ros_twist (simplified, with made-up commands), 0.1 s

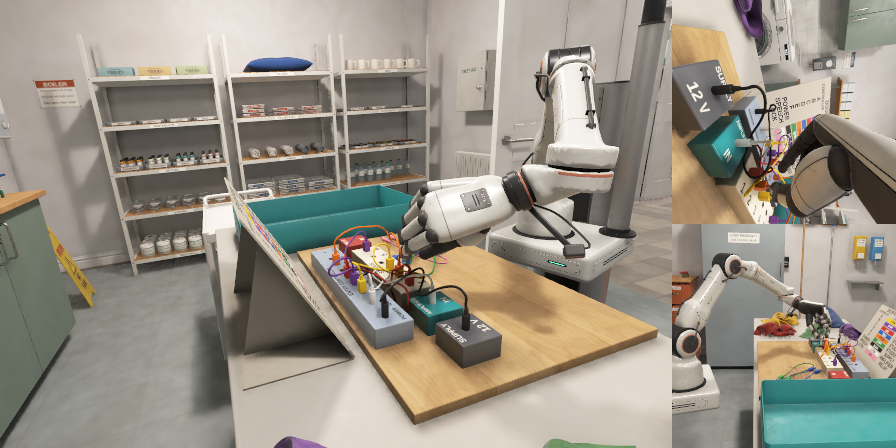R 712 86 128, -8 -75 -66, 96 -23 15, 6, tips 21 47 176, 22 87 178, 9 62 106, -14 57 93, -30 55 85. Base. Camera 1194 536 388, -53 -80 -29, -82 57 -6

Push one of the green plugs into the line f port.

twist: {linear: {x: -0.001, y: 0.008, z: 0.012}, angular: {x: 0.00, y: 0.00, z: 0.00}}
gripper: {position: 0.006}
thumb: {thumb_x: 0.000, thumb_y: 0.000, thumb_z: 0.000}
index: {index_x: 0.000, index_y: 0.000, index_z: 0.000}
middle: {middle_x: 0.000, middle_y: 0.000, middle_z: 0.000}
ring: {ring_x: 0.000, ring_y: 0.000, ring_z: 0.000}
little: {little_x: 0.000, little_y: 0.000, little_z: 0.000}
cmd_vel: {linear: {x: 0.000, y: 0.000}, angular: {z: 0.00}}
